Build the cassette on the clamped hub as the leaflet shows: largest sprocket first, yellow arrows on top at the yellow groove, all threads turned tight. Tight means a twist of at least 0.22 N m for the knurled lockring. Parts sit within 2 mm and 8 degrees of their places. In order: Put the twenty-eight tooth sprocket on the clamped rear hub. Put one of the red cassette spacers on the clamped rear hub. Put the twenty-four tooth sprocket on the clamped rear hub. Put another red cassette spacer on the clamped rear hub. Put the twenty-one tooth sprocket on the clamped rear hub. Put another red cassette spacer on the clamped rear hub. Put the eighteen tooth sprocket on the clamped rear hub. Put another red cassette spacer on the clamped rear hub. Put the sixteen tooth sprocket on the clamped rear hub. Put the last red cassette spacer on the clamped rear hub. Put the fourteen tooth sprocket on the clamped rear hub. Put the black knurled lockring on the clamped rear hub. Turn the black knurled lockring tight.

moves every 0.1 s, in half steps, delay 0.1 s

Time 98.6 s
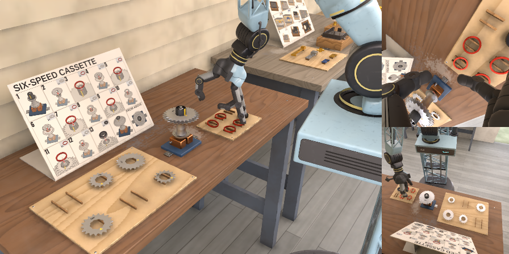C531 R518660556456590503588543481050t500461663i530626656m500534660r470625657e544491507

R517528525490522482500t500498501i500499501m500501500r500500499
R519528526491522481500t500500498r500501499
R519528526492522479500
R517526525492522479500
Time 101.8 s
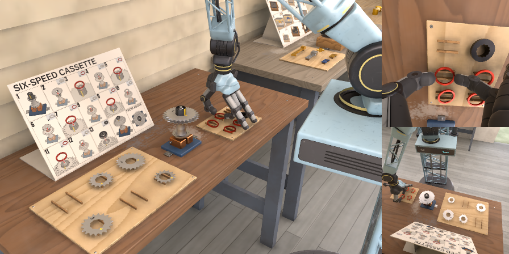C531 R527678568500600501580500441035t500469658i530621660m500527660r470621660e519512503

R500494500i500494504r500494504
R500492500
R500490500i500495504r500495504
R500488500
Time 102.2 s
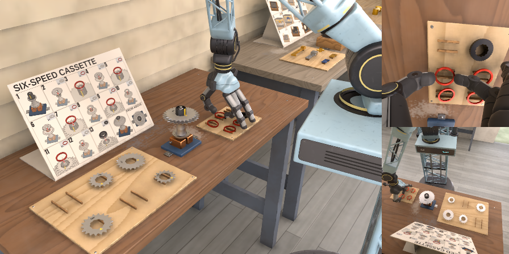C531 R527676568500600501581500441035t500469658i530615665m500527660r470615665e520511502

R500484500
hold
hold
R500500500
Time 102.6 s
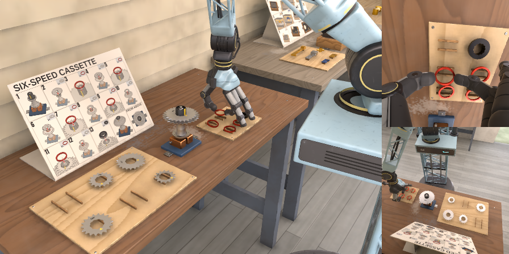C531 R527674568500600501580500441035t500469658i530613666m500527660r470613666e520510501

hold
R500496500
R502486501
R502470501498498499500
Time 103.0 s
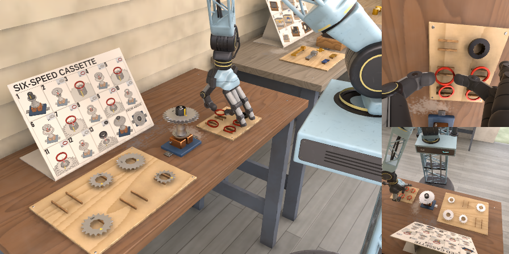C531 R527673568500600501581500441035t500469658i530613666m500527660r470613666e521509501

R505452504498484499500
R507440508500470500500
R512430512499464502500
R513424515497464501500e541454482
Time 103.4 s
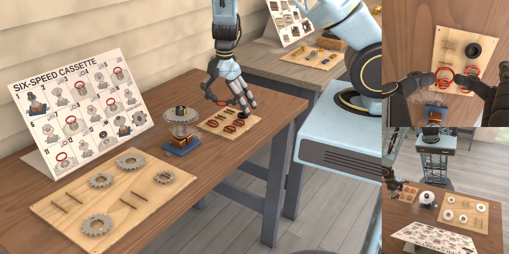C531 R528661569500600500590500456035t500469658i530613666m500527660r470613666e528501497

R511422514498464499500
R506424507498462499500
R494428493498462499500
R480434476498464499500
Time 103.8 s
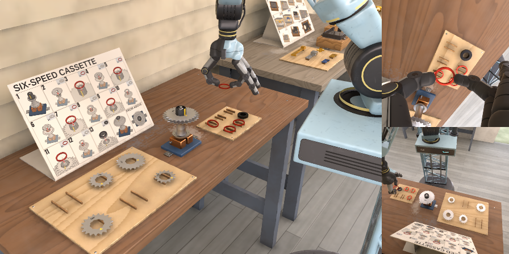C531 R529645571500600498598500482035t500469658i530613666m500527660r470613666e537491492

R463454457498464499500
R453472443498462499500
R450488442498462499500
R449496439500462500500
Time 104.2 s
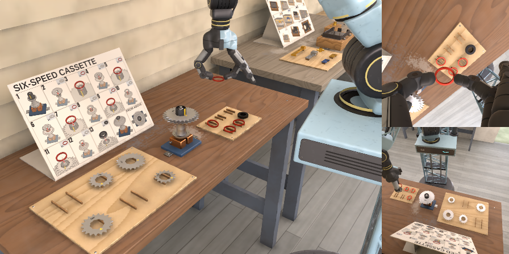C531 R522638562501600498600500505035t500469658i530613666m500527660r470613666e542487485

R447500438500464500500
R448502436497464501500
R447504438497464501500
R449504439498464499500
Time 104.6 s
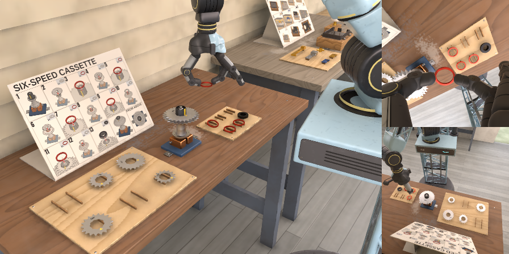C531 R511638549501600497595500532035t500469658i530613666m500527660r470613666e544485479

R449504439498462499500
R448506436498462499500
R449508439497464501500
R449512439497464501500
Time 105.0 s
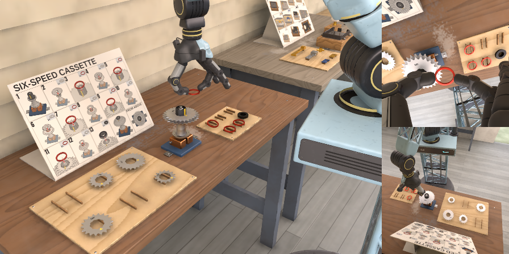C531 R500639536503600497583499556035t500469658i530613666m500527660r470613666e544485474

R455514449498464499500
R464516459500466500500
R476514471500478500500
R486512483
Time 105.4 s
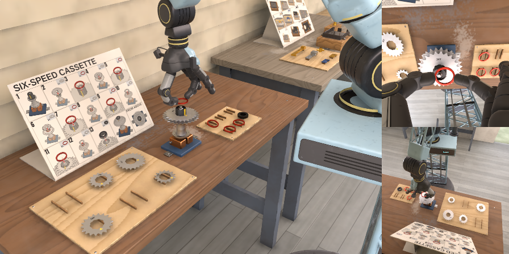C531 R491643525504600498566499575035t500469658i530613666m500527660r470613666e541486470

R493508492
hold
hold
hold
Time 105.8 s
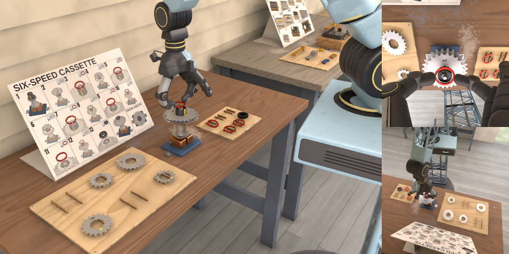C531 R490644524504600497565499576035t500469658i530613666m500527660r470613666e540487470

R503502497498498499500
R506504496
R506506496498500499500
R503506497
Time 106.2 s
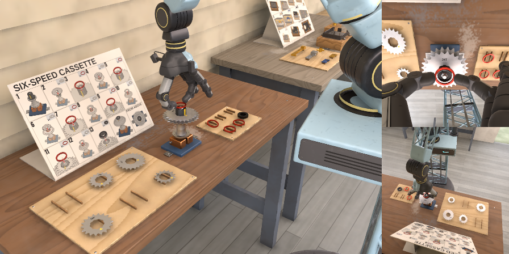C531 R491645523505600496565500576035t500469658i530613666m500527660r470613666e539488470

R503506497
hold
R503502499
R503502499
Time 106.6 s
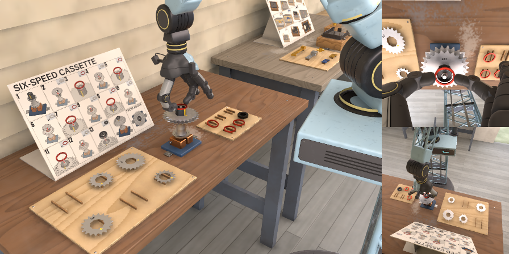C531 R491646523505600496565500576035t500469658i530613666m500527660r470613666e539488470

hold
R501502498502500501500
R501502498503500503500
R501502498503500503500
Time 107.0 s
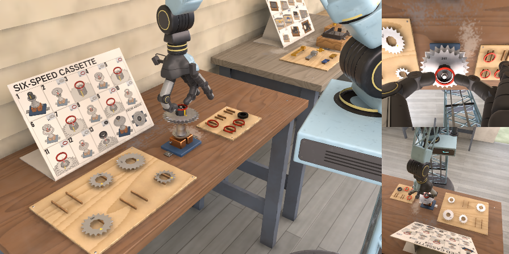C531 R491646523504600497565499576035t500469658i530613666m500527660r470613666e539488470

R502502501503500503500
R500504500503500503500
R500502500
R500500500502500501500
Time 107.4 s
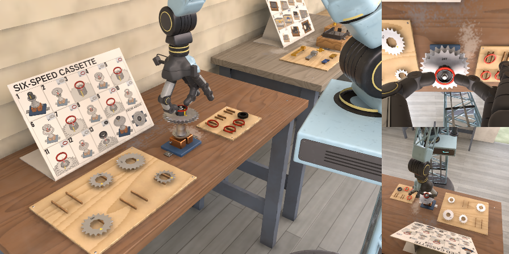C531 R491647522502600499565500576035t500469658i530613666m500527660r470613666e540487470

hold
hold
R500504500
R499508502
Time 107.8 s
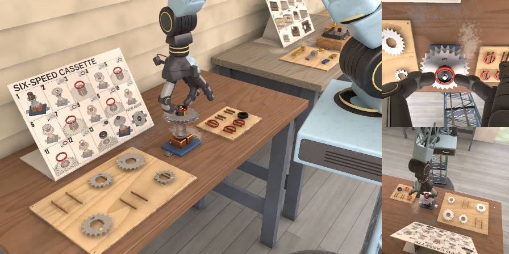C531 R491647522502600500565499576035t500469658i530613666m500527660r470613666e540487470

R500512500
R500514500
R502514501
R502512501
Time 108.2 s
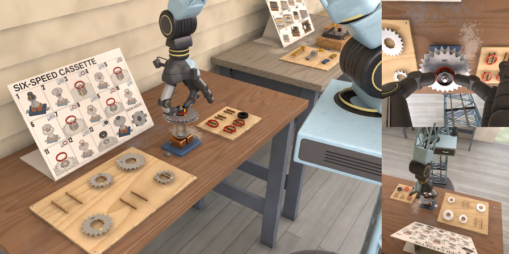C531 R491649522502600499565499576035t500469658i530613666m500527660r470613666e539488470

R500508500
R500506500
hold
hold
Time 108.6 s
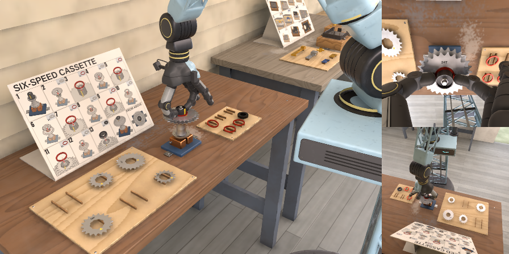C531 R491651523502600500565499576035t500469658i530613666m500527660r470613666e537489471

hold
Rt500501500m500499500
Rt500499500m500499500
Rm500501500
hold
Rt500498500m500502500
Rt500497500i500503498m500504500r500503498
Rt500494501i500505496m500507500r500506496
Rt500496501i500507494r500508494
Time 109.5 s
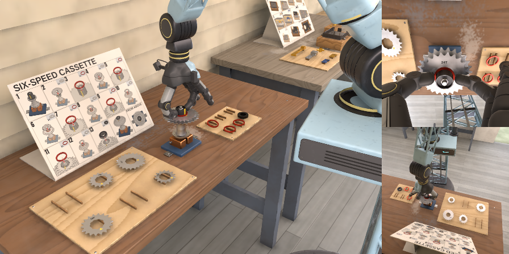C531 R491651523502600500565499576040t500466658i530615665m500529660r470615665e537489471

Ri500507494r500507494
Rt500498500i500506495
R500500500i500504497r500504497
R500498500i500503498r500505496
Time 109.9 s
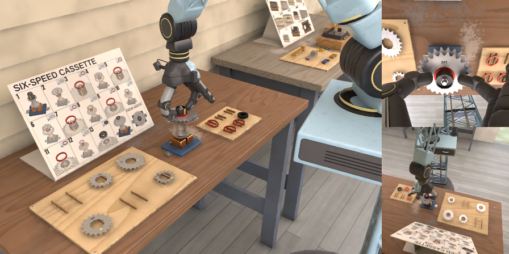C531 R491651523502600499565499576048t500463658i530623659m500534660r470621661e537489471

Rr500503497
Rt500501500
R500490500t500501500r500501499
R500472500r500504496e517488488
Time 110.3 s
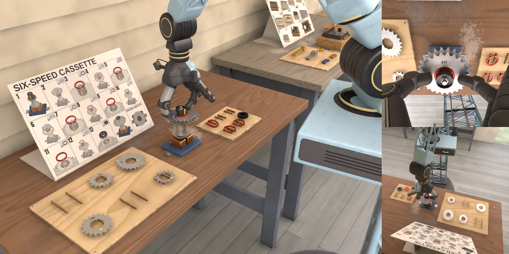C531 R491651523502600500565499576048t500463658i530624658m500534660r470621660e537489471

R502460501e525482485
R502458501e528482486
R500468500e522486490
R500482500
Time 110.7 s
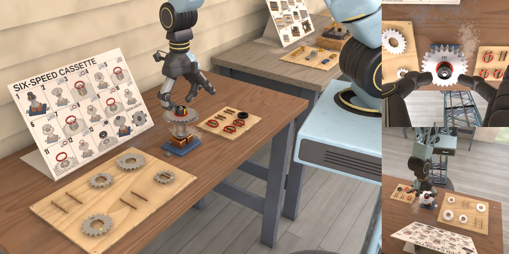C531 R491643523502600500565499576048t500463658i530624658m500534660r470622659e542486468

hold
hold
hold
Rt500494507m500507507
Rt500478517m500524517
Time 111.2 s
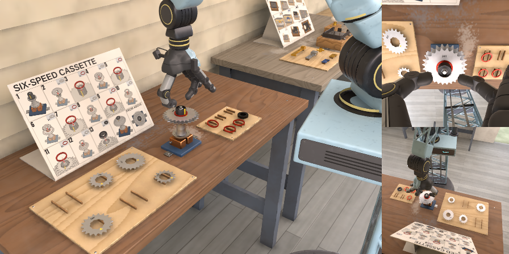C531 R491642523502600500565499576048t500463658i530624658m500534660r470622659e543485468

Rt500461519m500543518
Rt500453511m500546510
Rt500469503
Rt500483498m500513498
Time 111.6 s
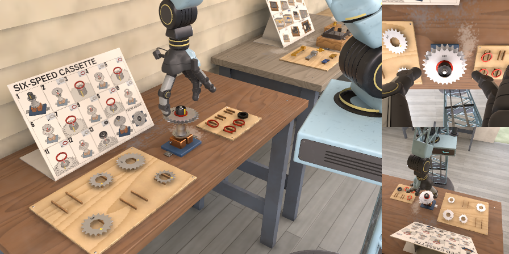C531 R491642523502600500565499576127t500427679i530624658m500577680r470622659e543485468

Rt500492498m500503499
hold
R498498499502500501500t500499499m500499500r500503498
R494486495512496508500t500505500m500495500
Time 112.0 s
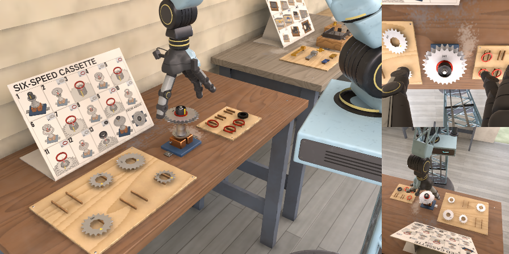C531 R491642523502600500565499576153t500408676i530624658m500590678r470622659e544485467

R487474485523490513500t500508500m500492500
R472472470526484514500t500509499m500490499
R455482460527480512500t500510499m500490499
R443492456526478510500t500509499m500490500
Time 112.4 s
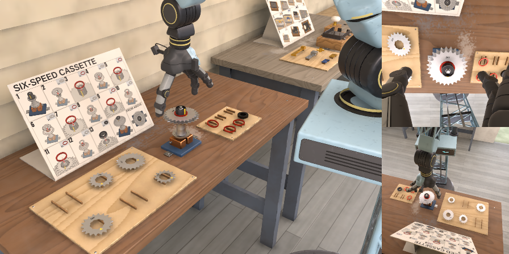C531 R488637520494599512560494580142t500416677i530624658m500581678r470624657e549482461

R442498454525478507500t500507499m500490500
R444506455522478506500t500506500m500489500
R443516456518480504500t500506500m500489500
R447526462514480502500t500507500m500489500
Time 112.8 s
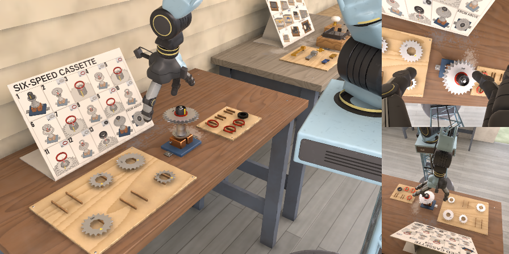C531 R476637511486595527547482586119t500426676i530624658m500568678r470625657e549485446

R450536464510478498500t500508500m500494500
R458546467505478494500t500508500m500495500
R460552473502478492500t500509500m500496500
R466558478495480491500t500509500
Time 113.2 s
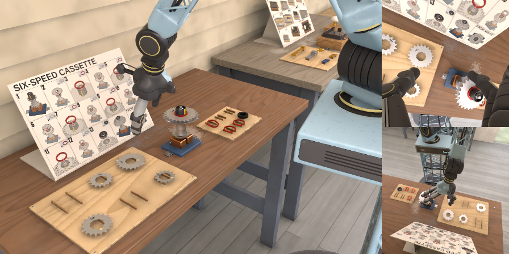C531 R465645502483593532531474591100t500435676i530624658m500558678r470625657e538494437

R470560480492478490500t500504500i500500499m500489500r500498502
R473562483486478487500t500497500i500501499m500499500r500501500
R474562486482478485500t500499500
R475556488479478484500t500504500e449526582
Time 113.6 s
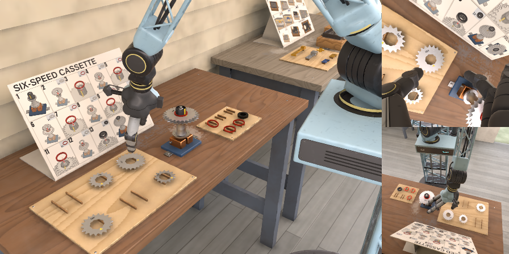C531 R458658498488596524514478597091t500438676i530621660m500552678r470625657e527501448

R478548490476478485500t500505500i500504496e456526587
R484536493472482485500i500503497
R488524497472488485500i500503497
R493512501480494491500
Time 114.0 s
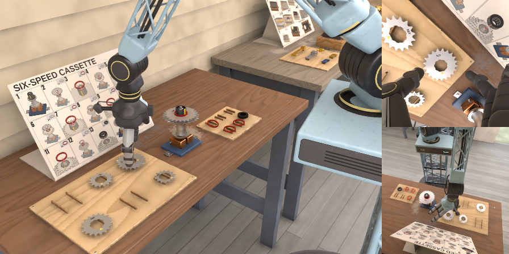C531 R455668495496600509500491600090t500442676i530622659m500554678r470624658e520505461

Ri500504496
hold
Rr500501499
hold
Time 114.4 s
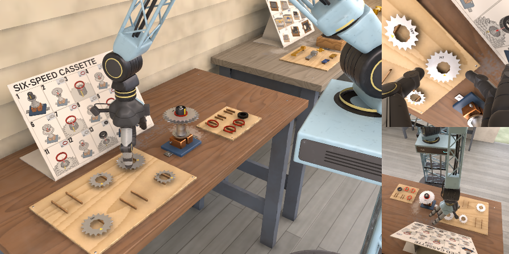C531 R454669495500600500497500600089t500442676i530622659m500555678r470624658e518507468

hold
R497508497
R495520496
R495524498
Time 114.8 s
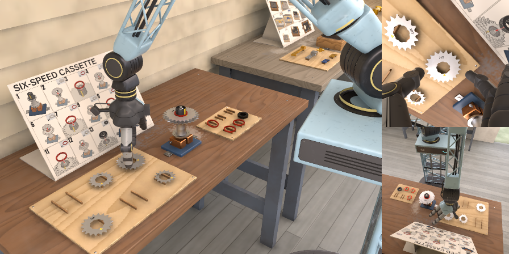C531 R454670495500600500497500600089t500442676i530622659m500555678r470623658e518507468

R498520499
R500510500
hold
hold
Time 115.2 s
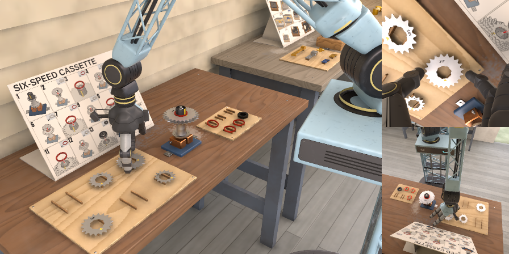C531 R453674495500600500497500600089t500442676i530622659m500555678r470623658e516510469

Rt500501500i500503498m500498500
Rt500504500m500495500
hold
Rt500504500m500495500
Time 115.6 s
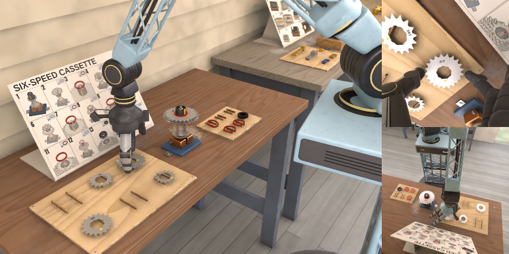C531 R453674495500600500497500600085t500444676i530624658m500552678r470623658e516510469

Rt500504500m500495500
Rt500504500m500495500
Rt500504500m500495500
Rt500505500m500495500
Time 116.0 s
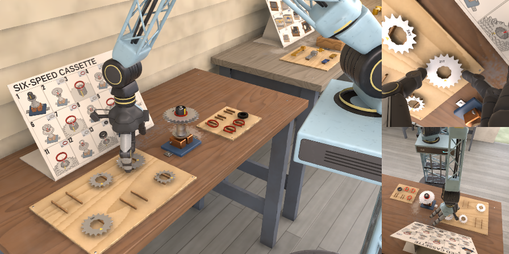C531 R453674495500600500497500600074t500449676i530625657m500546678r470623658e516510469

Rt500505500m500495500
Rt500500499m500499500
Rt500504499i500498502m500493499r500500499
Rt500507499i500493506m500489498r500496503
Rt500508499i500493506m500488498r500494505
Rt500509499i500492506m500488498r500495504
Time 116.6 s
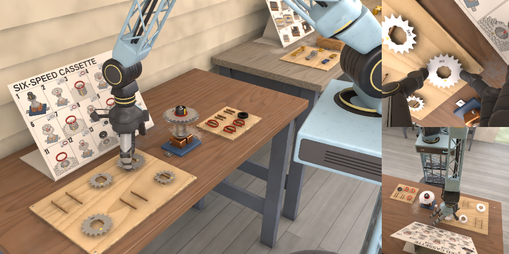C531 R453674495500600500497500600060t500454675i530621660m500537677r470618663e516510469

R500500500t500507500i500492506m500490499r500496503
R500498500t500508499i500492506m500489498r500497502
Ri500492505r500497502
R500496500i500492505
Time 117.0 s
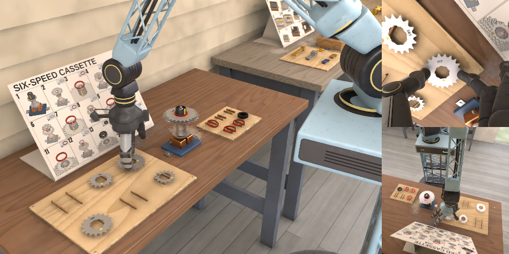C531 R453674495500600500497500600057t500456676i530613667m500536677r470610669e516509469

Ri500492505
R500496500i500492505r500501499
R500496500i500492504
R500492500
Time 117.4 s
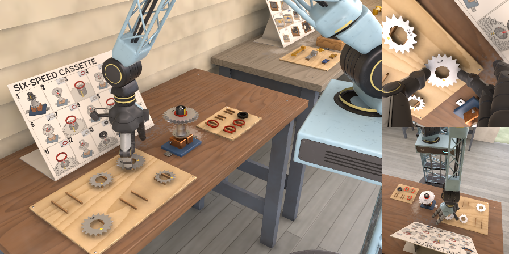C531 R453673495500600500497500600057t500456675i530603673m500536677r470606672e516509469

R502490501
R502486501i500497501
R500484500
R500488500
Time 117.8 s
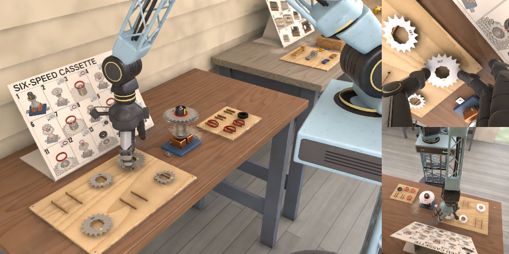C531 R453671495500600500497500600057t500456675i530596676m500536677r470603674e517507468

R500494500
hold
hold
R504484502
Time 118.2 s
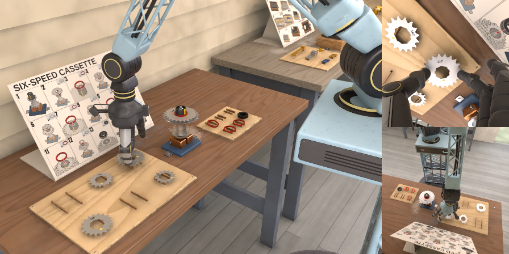C531 R453670495500600500497500600057t500456675i530595676m500536677r470603674e518507468

R506464505500502500500
R509442509501514498500
R513428510500526496500
R515418511498534495500
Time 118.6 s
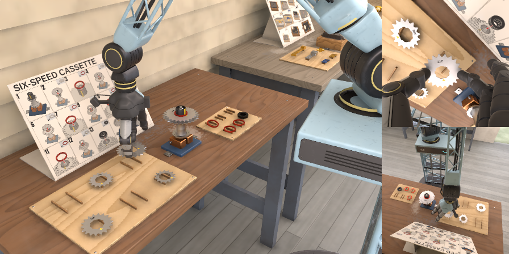C531 R455661496500600500504500600057t500456675i530595676m500536677r470603674e522503467

R518412515498536495500
R527414523500536496500
R537422530500534496500
R551442543498534495500
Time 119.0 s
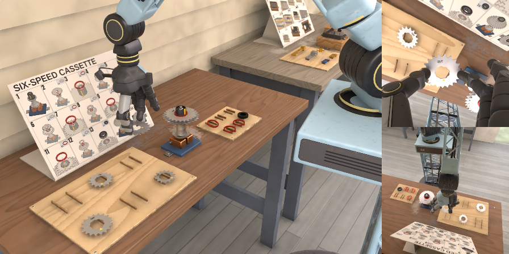C531 R459644499503600499529500596057t500456675i530595676m500536677r470603674e531494464

R564460553497534497500
R570482558497534497500
R573494557498536495500
R574504560498536495500
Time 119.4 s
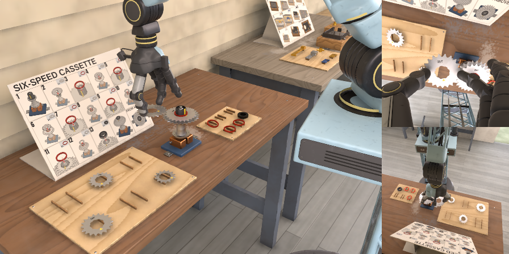C531 R472636510504600496552501585057t500456675i530595676m500536677r470603674e540487467

R572506559497534497500
R564508551497534497500
R552510541497532497500
R535510529497520497500
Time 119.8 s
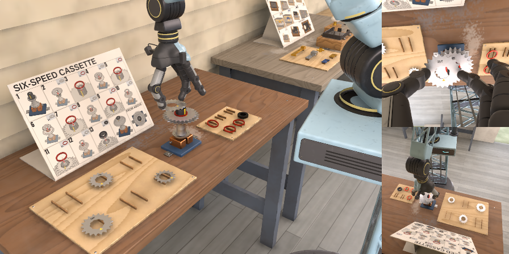C531 R486638521505600493572501570057t500456675i530595676m500536677r470603674e543485472

R524508520
R513504510
hold
R500500500
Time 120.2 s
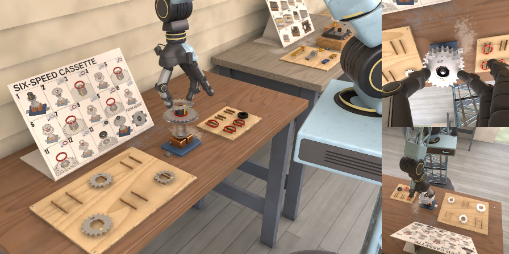C531 R491639525506599491576501565057t500456675i530595676m500536677r470603674e543485475

hold
hold
R500502500
R502504501
R504506500
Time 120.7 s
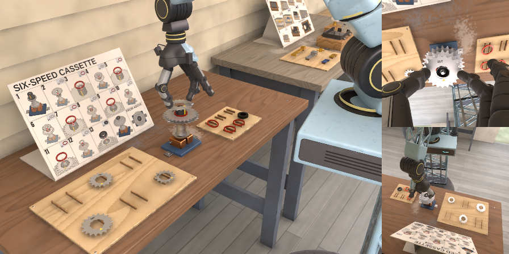C531 R491640525506599491576501565057t500456675i530595676m500536677r470603674e543485475

R503506497
R504506495
hold
R503502499
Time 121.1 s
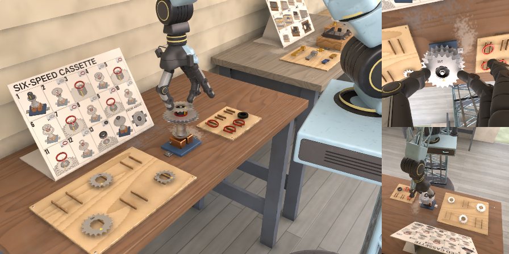C531 R492641524506599491576501565057t500456675i530595676m500536677r470603674e542486475

R501502498
R501504498502502501500
R503502497503502503500
R503502497506500505500
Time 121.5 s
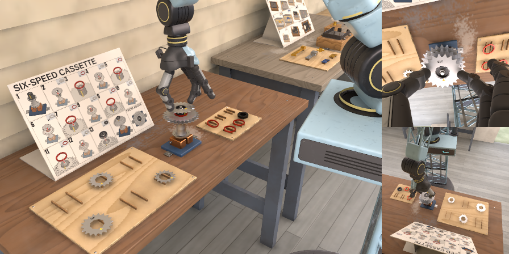C531 R492642524505600492576501565057t500456675i530595676m500536677r470603674e542486475

R503502499508500506500
R501502498508500506500
R501500498506500505500
hold
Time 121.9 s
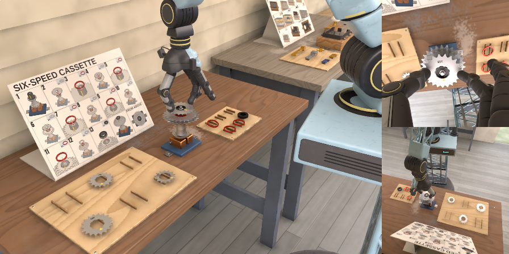C531 R492642524501600497576501565057t500456675i530595676m500536677r470603674e544484473

R500500500501500503500
hold
hold
R500504500
